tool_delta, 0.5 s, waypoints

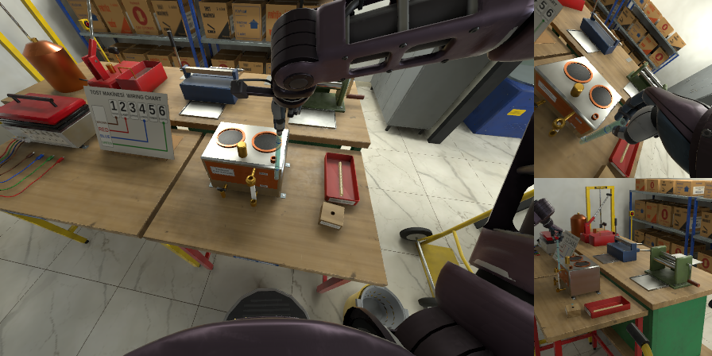R 28 252 342, 0 100 0, 4 0 100, 7, tips 12 29 104, 19 49 105, 5 48 105, -8 35 47, -18 35 43. Base. Camera 652, 0 79 61, 100 0 0

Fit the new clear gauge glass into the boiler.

R580509505500500510493t501510497i499494498m500496498r500500500l500500500 B500500500
